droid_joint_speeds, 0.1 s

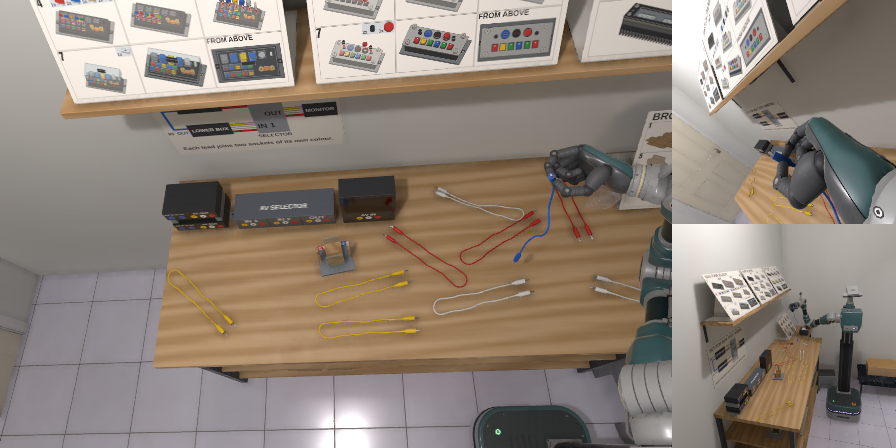R joints -46 46 121 122 89 -81 83, 207 -536 497, 93 25 -26, 26 -97 -1, 1, tips 18 34 106, 19 56 108, 6 45 62, -10 43 55, -22 42 51. Torso joints 734. Base. Camera 534 -114 1276, 8 -42 -91, -100 2 -10

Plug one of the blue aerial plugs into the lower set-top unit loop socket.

[0.00, 0.00, 0.00, 0.00, 0.00, 0.00, 0.00, 1.00, 0.000, 0.000, 0.000, 0.000, 0.000, 0.000, 0.000, 0.000, 0.000, 0.000, 0.000, 0.000, 0.000, 0.000, 0.000, 0.000, 0.000, 0.000, 0.00]
